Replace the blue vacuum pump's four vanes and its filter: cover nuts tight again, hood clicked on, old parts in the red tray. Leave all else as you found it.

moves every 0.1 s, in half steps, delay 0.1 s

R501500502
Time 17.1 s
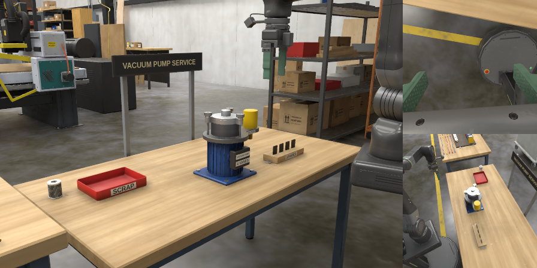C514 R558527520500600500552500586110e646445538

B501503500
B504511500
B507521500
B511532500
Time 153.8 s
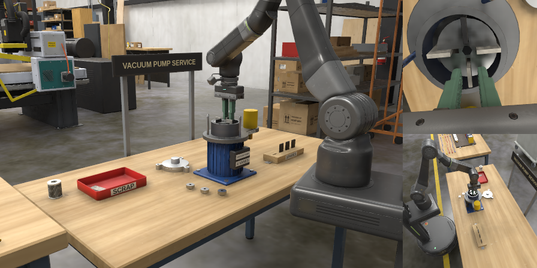C514 R532575596500600500431500573020e567458534

hold
hold
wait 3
R502476499
R502452499
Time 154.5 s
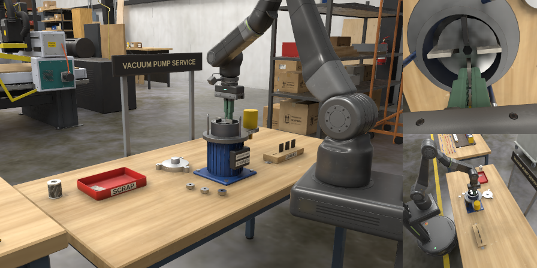C514 R532575596500600500431500573004e567457534

R500438497
R496438498
R483446500
R462456506501500502500
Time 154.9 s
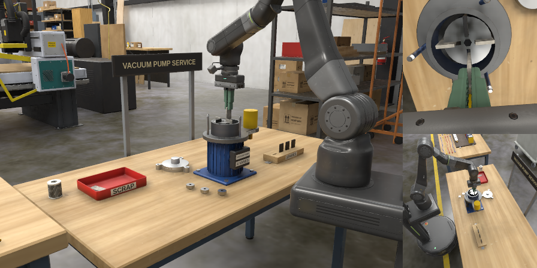C514 R531564596500600500431500573004e571454529

R429476505502500506500
R404496504503500508500
R390510499504500509500
R388518493503500510500
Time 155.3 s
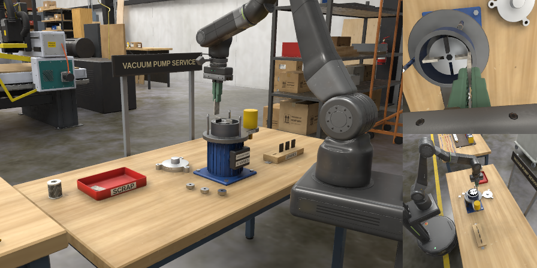C514 R517558598497600501431497573004e566456530

R391524486504500512500
R391530481504500512500
R394532474505500514500
R397534472505500514500
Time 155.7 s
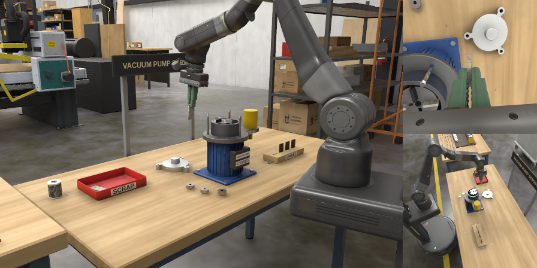C514 R493564596489599504432490572004e554463531

R399536468505500514500
R400538462505500514500
R404540457505500514500
R407542452505500514500
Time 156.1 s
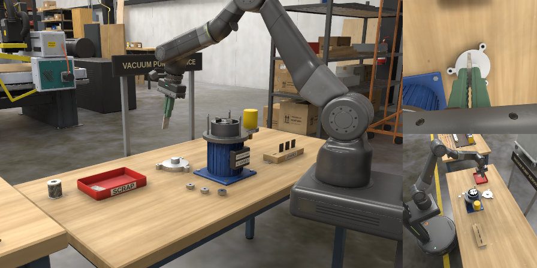C514 R470572589480598507433481572004e542470530

R410544449504500512500
R414544447504500512500
R417546442504500512500
R422550438504500512500
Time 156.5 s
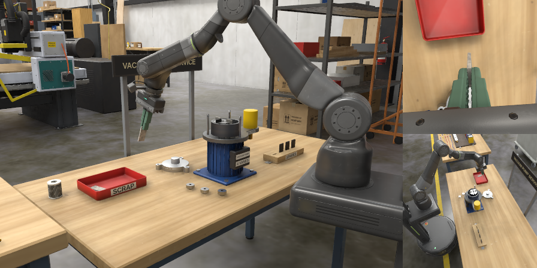C514 R450581578472595510435473571004e531477526

R425552436504500512500
R431556434504500512500
R441560437503498510500
R451560444503498508500
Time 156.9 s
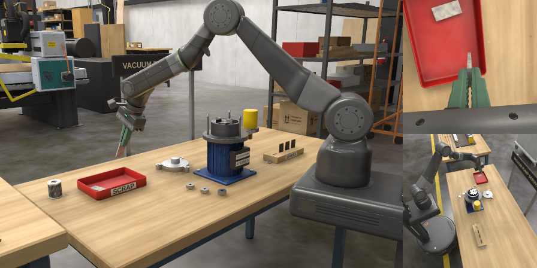C514 R433593565464592513438466570004e521486519

R469548461502500506500
R486534478
R498516494
R502504499
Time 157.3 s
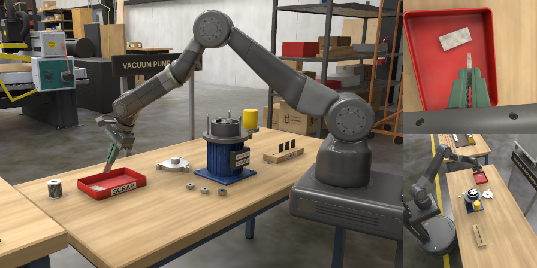C514 R425604556461591514439462570004e514494515

hold
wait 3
R504498502
hold
hold
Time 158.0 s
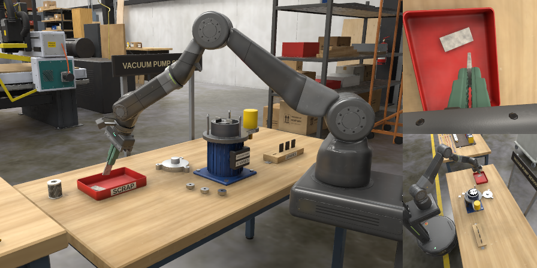C514 R426605556461591514439462570004e514495515

hold
R501512502
R501526502
R502532499501500502500
R502530499
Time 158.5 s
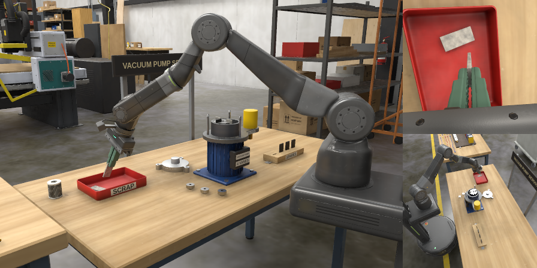C514 R425608556461591514439463570004e513496515

R503530500
R503526500500500500520
R503512500
R502502499
